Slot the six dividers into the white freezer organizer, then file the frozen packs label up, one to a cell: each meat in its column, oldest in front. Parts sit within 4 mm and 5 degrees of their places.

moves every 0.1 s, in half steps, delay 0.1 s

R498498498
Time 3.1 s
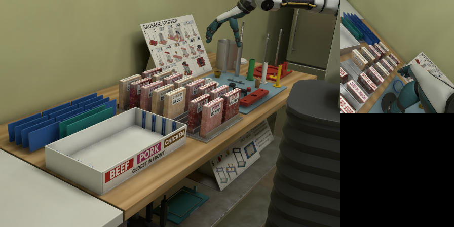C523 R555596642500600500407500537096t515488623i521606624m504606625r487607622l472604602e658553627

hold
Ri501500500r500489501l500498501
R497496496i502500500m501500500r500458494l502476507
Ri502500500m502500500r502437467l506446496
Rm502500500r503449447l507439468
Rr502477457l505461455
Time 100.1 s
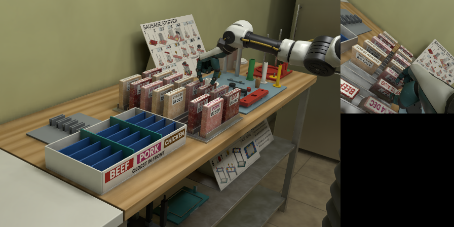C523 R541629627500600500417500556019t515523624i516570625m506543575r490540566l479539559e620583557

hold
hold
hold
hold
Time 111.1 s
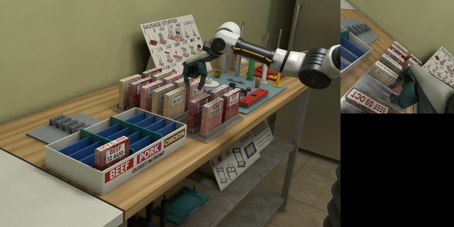C523 R530629613500600499418501557019t515523624i515571625m506543574r490540566l479539560e614589551

R521496529
R510496511
R504496501
hold
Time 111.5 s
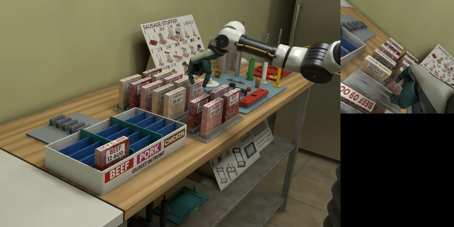C523 R532629617500600500418500557019t515523624i515571625m506543574r490540566l479539560e615587553

hold
B502498500
B508493500
B516486500
B525478500
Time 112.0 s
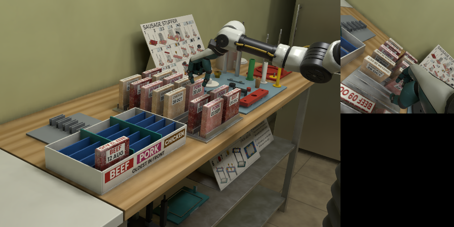C523 R531628619499600500418499557019t515523624i515571625m506543574r490540566l479539560e612587556

B533472500
B539467500
B543463500
B544461500
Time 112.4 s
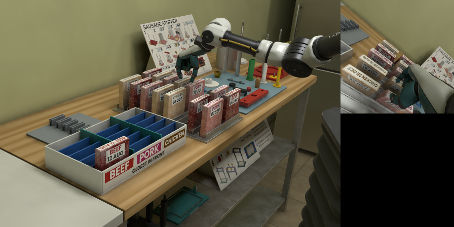C523 R519629631499600500418499557019t515523624i515571625m506543574r490540566l479539560e601587566

B545460500
B544462500
B541465500
B537468500
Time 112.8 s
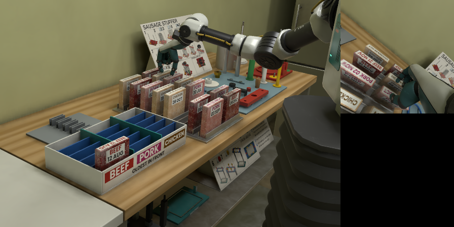C523 R501629650500600500418500557019t515523624i515571625m506543574r490540566l479539560e584587585

B530474501
B523481500
B514488500
hold
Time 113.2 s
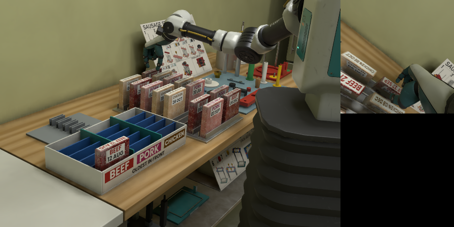C523 R488630663500600500418500557019t515523624i515571625m506543574r490540566l479539560e572587599

hold
hold
hold
hold
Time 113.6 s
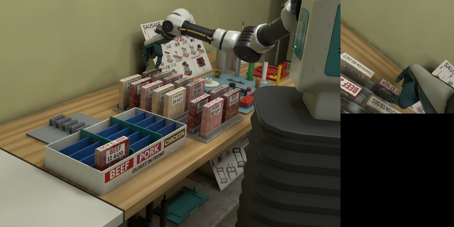C523 R489628663499600500418499557019t515523624i515571625m506543574r490540566l479539560e571587599

hold
hold
hold
hold
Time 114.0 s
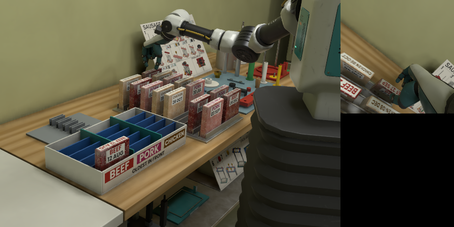C523 R488629663500600500418500557019t515523624i515571625m506543574r490540566l479539560e571587599

R507522503t500505500i500495500
R509548509500502498500
R507542507t500505500i500495500
R502518502t500504500i500495500
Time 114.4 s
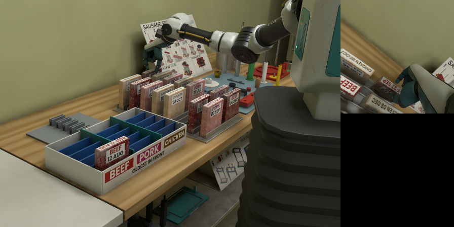C523 R489636665500600500418501557013t515527624i515567625m506543574r490540566l479539560e568588597

Rt500504500i501495500
Rt500501500i501495500
R503496495i500498500
Rt500506498i500494498m500500499r500500499l500500499
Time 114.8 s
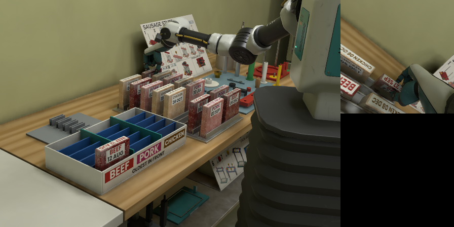C523 R489637665501600500418501557009t515529625i516564626m506543574r490540566l479539560e568588597

Rt501512496i501489496m500500497r500500497l500500497
Rt501515495i502486495
R501492496t501514496m500500497r500500497l501500497
R501480496m500500497r500500497l501501498
R502460498m500500497l501501498
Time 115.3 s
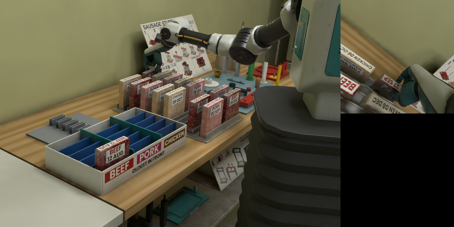C523 R489637665501600500418501557007t515530624i515562625m506544570r490540562l479540556e568588597

R504428497m500500497r500500497l500500498
R504402497
R504386497m500500497r500500497l500500498
R501384496
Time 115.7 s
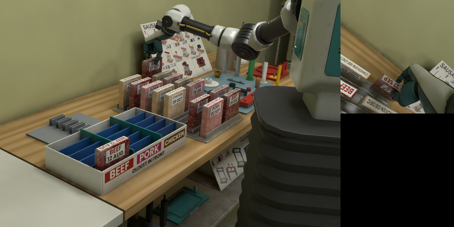C523 R489619665500600500418500557007t515530624i515562625m506544567r491540559l479540553e571583601

R498398486t502514496m500500497r499501498l500501498
R492416471
R480442446m500501498l500501499
R468466424m500501498r500501499l500501499
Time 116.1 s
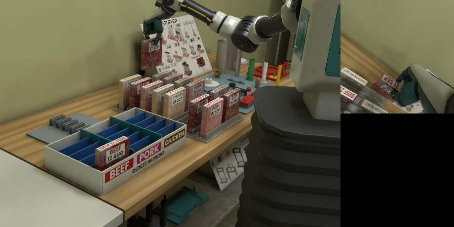C523 R487603662500600500418500558007t515530624i515562625m506544564r490541557l479541552e570579603

R462486407
R458494399
R455496393r500502499
R454496394
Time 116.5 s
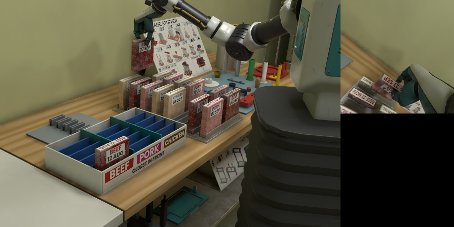C523 R477601640500600500418500557008t516530624i515562625m506545563r490542556l478542551e563588595

R456496395
R456498397
R456496395
R455496393
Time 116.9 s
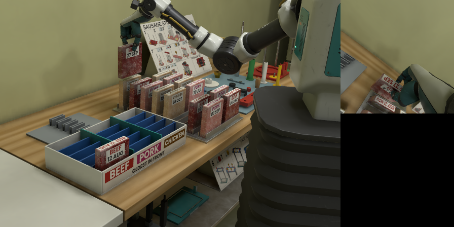C523 R468602621500600500418500558008t516530624i515562625m506545563r490543556l478542551e554593584

R456496395
R456498395
R456498395
R458496395500500498500
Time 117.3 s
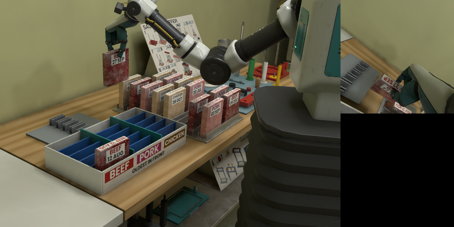C523 R458602599500600500418500557008t516530624i515562625m506545563r490543556l478542551e542597565

R455496393
R456496395
R456496395
R456496395
